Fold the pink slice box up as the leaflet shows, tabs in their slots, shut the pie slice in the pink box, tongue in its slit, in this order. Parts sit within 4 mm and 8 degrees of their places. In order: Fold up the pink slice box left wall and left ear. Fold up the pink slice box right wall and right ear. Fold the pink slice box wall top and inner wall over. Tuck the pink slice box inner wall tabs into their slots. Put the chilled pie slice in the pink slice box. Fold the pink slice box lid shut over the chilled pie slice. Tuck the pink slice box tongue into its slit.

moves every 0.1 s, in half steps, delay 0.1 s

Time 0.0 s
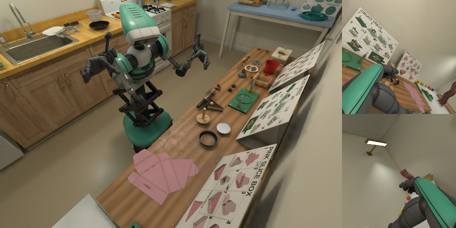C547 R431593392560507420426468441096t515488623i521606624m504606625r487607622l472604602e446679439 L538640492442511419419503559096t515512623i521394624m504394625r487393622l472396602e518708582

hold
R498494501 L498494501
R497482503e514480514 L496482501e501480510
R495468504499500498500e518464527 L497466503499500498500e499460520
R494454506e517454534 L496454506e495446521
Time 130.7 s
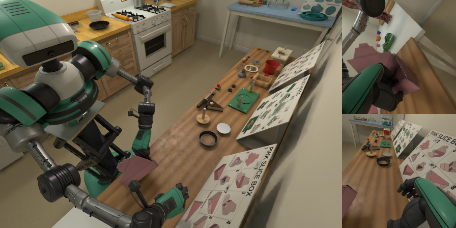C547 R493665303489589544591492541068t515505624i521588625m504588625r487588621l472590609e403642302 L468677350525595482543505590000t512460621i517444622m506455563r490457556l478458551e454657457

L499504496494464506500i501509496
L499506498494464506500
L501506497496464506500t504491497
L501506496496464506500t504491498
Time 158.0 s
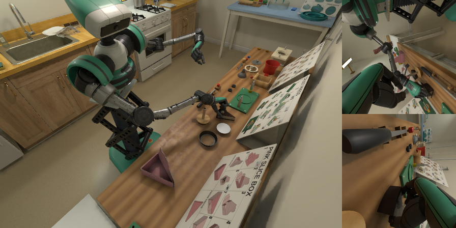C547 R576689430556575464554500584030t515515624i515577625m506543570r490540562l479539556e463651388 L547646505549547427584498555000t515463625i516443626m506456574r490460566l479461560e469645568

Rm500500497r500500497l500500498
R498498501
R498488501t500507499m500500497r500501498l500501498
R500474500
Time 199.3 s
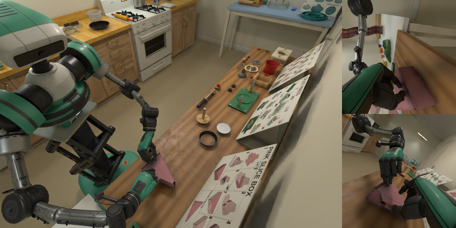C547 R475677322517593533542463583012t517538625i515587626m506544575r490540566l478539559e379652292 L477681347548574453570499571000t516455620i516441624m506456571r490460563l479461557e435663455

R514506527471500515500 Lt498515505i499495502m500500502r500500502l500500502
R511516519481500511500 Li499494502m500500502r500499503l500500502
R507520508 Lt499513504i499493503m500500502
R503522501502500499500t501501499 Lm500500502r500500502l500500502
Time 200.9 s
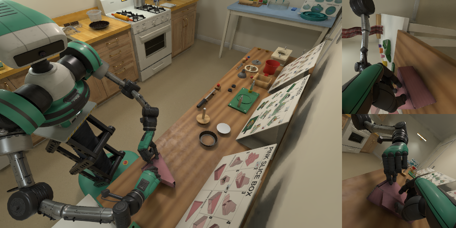C547 R476684326521589541540454580005t514545621i515587626m506544575r490540566l478539559e378656295 L477681348548574453570500571008t515469624i515437625m506456574r491460566l479461560e434663455

R503510497516500492500
R503516497524500489500
R503518501529500487500 Lt501501500
R505516502527500486500 Li500494501
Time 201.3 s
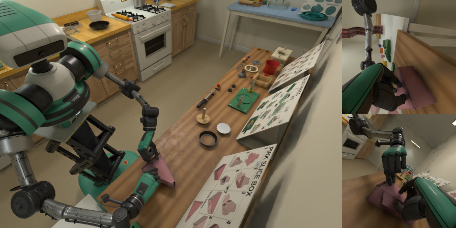C547 R477685326527580554536440571003t514547620i515587626m506544575r490540566l478539559e378660298 L477681348548574453570499571008t514469624i515437625m506456574r491460566l479461560e434663455

R505512502523500487500
R506508504520500491500
R506506506515500495500 Li499493501
R505504507508500497500 Lt501501500
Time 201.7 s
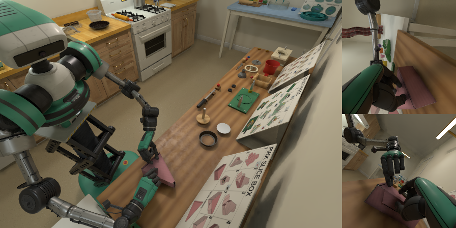C547 R477686327532569565531428562004t515546621i515587626m506544575r490540566l478539559e379663302 L477681348548574453570499571008t514469624i515437625m506456574r491460566l479461560e434663455

R504504505504500499500
hold
Lt502501501
hold
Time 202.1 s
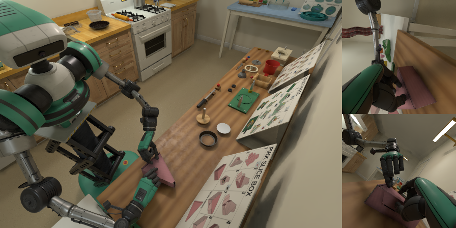C547 R477686327533568566530426560005t514546621i515587626m506544575r490540566l478539559e379663303 L477681348549574453570499571008t514470624i515437625m506456574r491460566l479461560e434663455

R506506504 Li499493502
R506508506502500499500
R508510510 Lt502502500
R508510512
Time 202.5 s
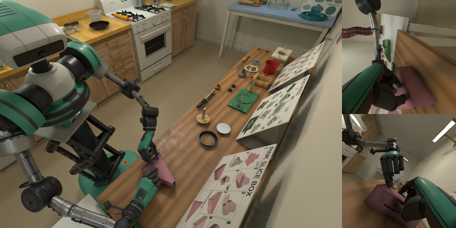C547 R477686327534567566530426560004t514546620i515587626m506544575r490540566l478539559e379664303 L477681348549574453570499571008t514470625i515437625m506456574r491460566l479461560e434663455

R509510514
Lt502501500
R507508513 Li499491502
Li499490502
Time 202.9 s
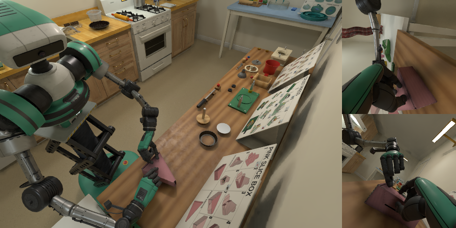C547 R478686328534567566530426560004t513546620i515587626m506544575r490540566l478539559e380664304 L477681348549574453570499571009t515471624i515439625m506456574r491460566l479461560e435663456

hold
R503506503 Lt502500500i499489502
R499502490499498503500
R491494476495500504500 Lt503500501
R486482460491500505500 Li499489503
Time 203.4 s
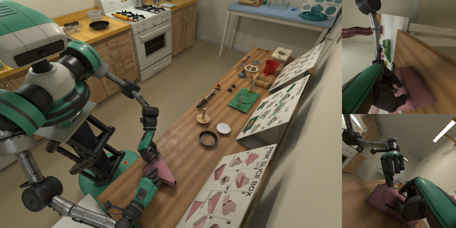C547 R477686326533568565531427561004t514547620i515587626m506544575r490540566l478539559e379663302 L478681348548574453570499571008t515469624i515436625m506456574r491460566l479461560e434663456

R487482462491500505500 Li499490502
R494490479
hold
hold
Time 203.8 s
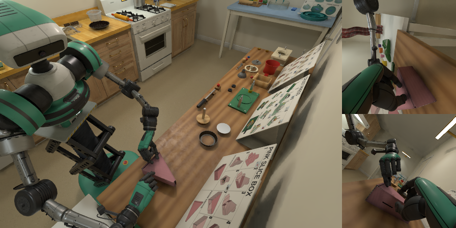C547 R475683321531572562532430564004t514547621i515587626m506544575r490540566l478539559e377661299 L478681348549574453570499571008t515469625i515437626m506456574r491460566l479461560e434663456

hold
R480468486e475490477 L501518496
R459436474 L501512496
R453438476 L501508496
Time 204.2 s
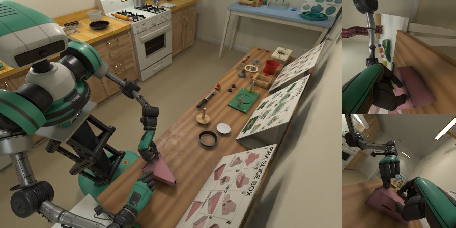C547 R470677319531572562533430564004t514547621i515587626m506544575r490540566l478539559e372659295 L478681348548574454570499571009t515469625i515434626m506456574r491460566l479461560e435663455

R456458490 L501502496t503502500
R461466497 L502498499i500497500
R458466500 L500492500t502500499i501500500
R442460510 L500476500i501506499
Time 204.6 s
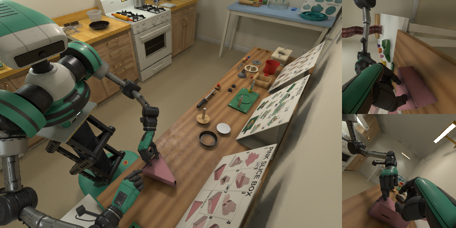C547 R461668317531572562533430564004t514547621i515587626m506544575r490540566l478539559e362658291 L478680348548575455570498571014t517471625i515428627m506456574r491460566l479461560e435663455

R429458521500498500500e426480482 L498460505t499499500i501508499
R449472518 L494446532t498499500e504494518
L491442558
L491458563
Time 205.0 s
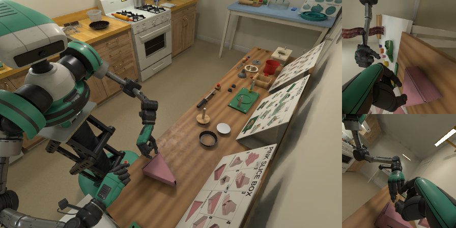C547 R451662320531572562532431564004t514547621i515587626m506544575r490540566l478539559e351655289 L476670354548575454570498571009t516470624i516436626m506456574r491460566l479461560e436661459

L490476555t499500500
L490482548
L488484545
L493490528
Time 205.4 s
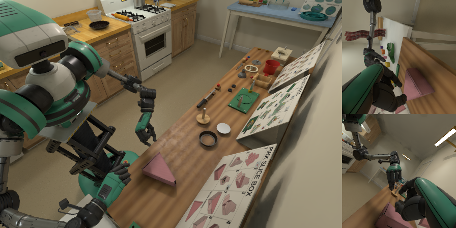C547 R451662320531572562532430564004t514547621i515587626m506544575r490540566l478539559e351655289 L474665365548575454570498571009t515470624i516436626m506456574r491460566l479461560e435661468

hold
L501500502
hold
L500500500
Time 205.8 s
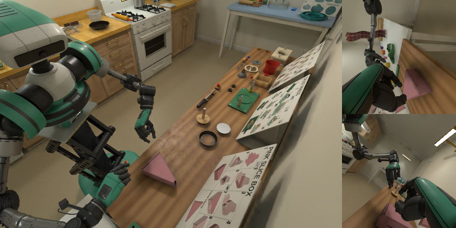C547 R451663320531572562532430564004t514547621i515587626m506544575r490540566l478539559e351655289 L474665366548575454570498571009t515470624i516436626m506456574r491460566l479461560e435661469

hold
R499498503
R497498503
R496498501
hold
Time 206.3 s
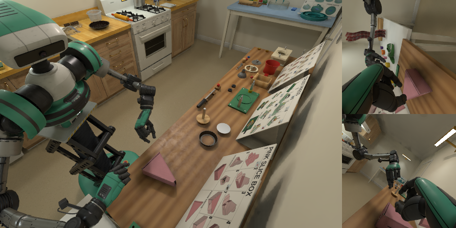C547 R451662321531572562532430564004t514547621i515587626m506544575r490540566l478539559e351655289 L474665366548575455570498571009t515470624i516436626m506456574r491460566l479461560e435661469

hold
R484478502t500493502i500491500 L502480523t500501500
R469456503t501467504i500493500 L501460544t500506500i499494499
R461446503t501462504i500501500 L501452555t500512500i499488499
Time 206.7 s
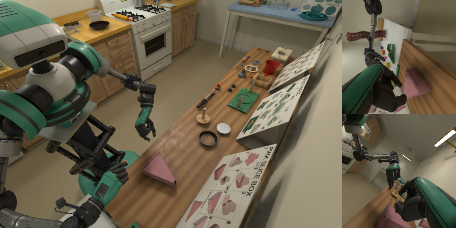C547 R448658321531572562532430564011t514536623i515580626m506544575r490540566l478539559e348653288 L474661370548575454570498571011t515472624i516435626m506456574r491460566l479461560e435659472

R463450505t501466501i500511500 L499456551t500516500i499484500
R478470504t500476500i500516500 L501472532t500517500i500483500
R494490500t500482499i500515499 Lt500518500i500483500
Lt500518500i500483500
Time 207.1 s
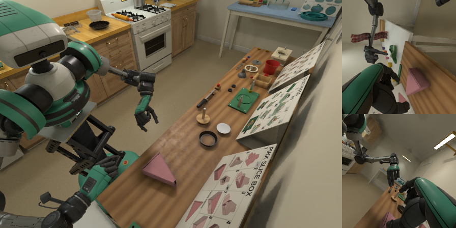C547 R443651322531572562532431564059t515497625i515597626m506544575r490540566l478539559e343651287 L474654378548575454570498571043t515492625i515413625m506456574r491460566l479461560e435657477

Lt500515500i500486500
Rt500499500
hold
hold
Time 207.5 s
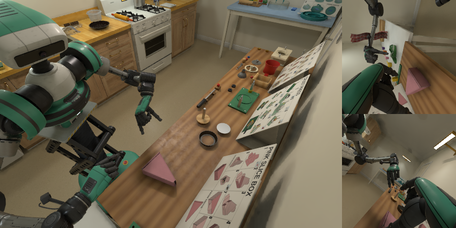C547 R443651321531572562532430564065t515492624i515601625m506544575r490540566l478539559e344651287 L474654377548575454570498571065t515507624i515399625m506456574r491460566l479461560e435657477

hold
hold
hold
hold
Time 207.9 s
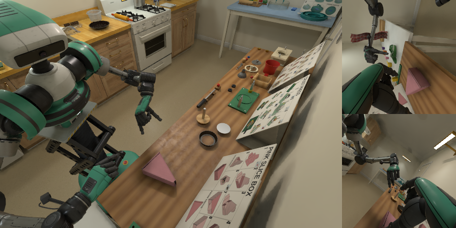C547 R443651321531572562532430564065t515492624i515601625m506544575r490540566l478539559e343651287 L474655377548575454570498571065t515507624i515399625m506456574r491460566l479461560e435657477

hold
hold
hold
hold
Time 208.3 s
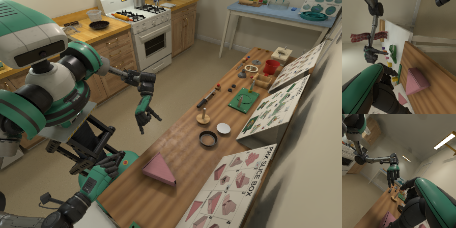C547 R443651321531572562532430564065t515492624i515601625m506544575r490540566l478539559e343651287 L474654377548575454570498571065t515507625i515399625m506456574r491460566l479461560e435657477

done
